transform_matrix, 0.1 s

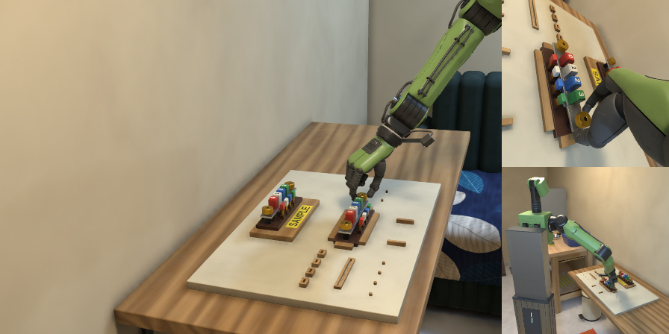R 268 -512 890, 3 -19 -98, 100 0 4, 16, tips 15 25 124, 15 69 125, 6 43 74, -10 40 66. Base. Camera 1132 647 1491, -42 -84 -34, -89 46 -5
matrix: 0.009 0.999 0.034 0.268 0.982 -0.003 -0.188 -0.512 -0.187 0.035 -0.982 0.890; gripper: 0.016; thumb: 0.015 0.025 0.124; index: 0.015 0.069 0.125; middle: 0.006 0.043 0.074; ring: -0.010 0.040 0.066
base: 0.000 0.000 0.000

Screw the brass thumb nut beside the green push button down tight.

matrix: 0.011 0.999 0.035 0.269 0.982 -0.004 -0.188 -0.513 -0.187 0.036 -0.982 0.890; gripper: 0.011; thumb: 0.015 0.028 0.124; index: 0.015 0.064 0.125; middle: 0.006 0.044 0.074
